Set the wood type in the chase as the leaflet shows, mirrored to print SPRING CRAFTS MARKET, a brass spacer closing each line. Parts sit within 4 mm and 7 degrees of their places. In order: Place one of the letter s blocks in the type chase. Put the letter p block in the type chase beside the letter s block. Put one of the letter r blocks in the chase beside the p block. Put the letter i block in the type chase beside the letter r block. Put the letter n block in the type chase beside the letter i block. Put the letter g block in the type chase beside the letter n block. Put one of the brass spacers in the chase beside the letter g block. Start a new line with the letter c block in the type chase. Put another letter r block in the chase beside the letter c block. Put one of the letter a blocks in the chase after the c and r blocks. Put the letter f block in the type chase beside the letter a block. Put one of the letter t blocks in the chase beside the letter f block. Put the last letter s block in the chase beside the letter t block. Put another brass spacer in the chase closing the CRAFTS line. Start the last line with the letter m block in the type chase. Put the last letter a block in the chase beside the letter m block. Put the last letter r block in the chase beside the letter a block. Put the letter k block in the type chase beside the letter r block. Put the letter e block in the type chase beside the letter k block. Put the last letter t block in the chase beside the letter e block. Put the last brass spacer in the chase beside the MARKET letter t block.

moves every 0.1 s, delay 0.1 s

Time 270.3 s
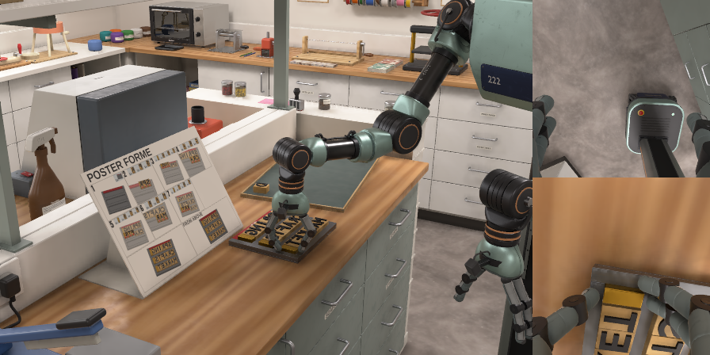C521 R513681607499600502404498528043t500469645i512526646m488533647e583621647 L601663503500600500448500585126t500575645i512426647m488426647e665629543

Rm500499500
R501497501
R501494501
R501488501
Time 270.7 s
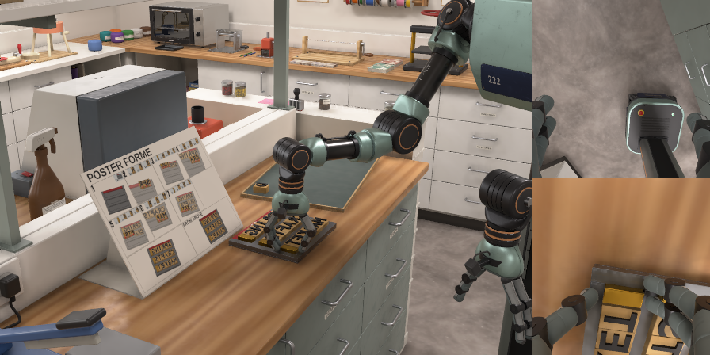C521 R513681607499600502404498528045t500468645i512530646m488531647e583621647 L601663503500600500448500585126t500575645i512426647m488426647e665629543

R501483501
R501481501
R501485501
R501491501
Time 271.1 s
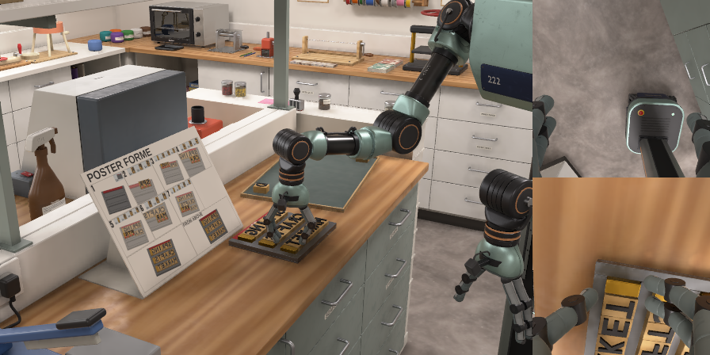C521 R513675607499600502404498528045t500468645i512530646m488531646e583621647 L601663503500600500448500585126t500575645i512426647m488426647e665629543

hold
hold
hold
R499495501t500491500i500509500m500508500
R496489501t500483500i500518500m500517500
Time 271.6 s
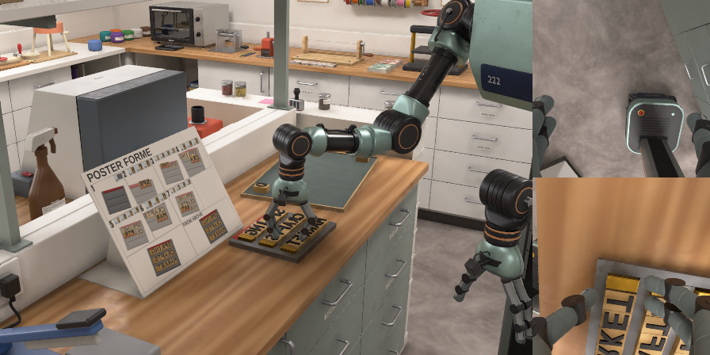C521 R513673608499600502404498528045t500468645i512530646m488531646e583621647 L601663503500600500448500585126t500575645i512426647m488426647e665629543

R492481501t500479500i500522500m500521500
R488473502
R483464503499500499500i500509500
R480458504
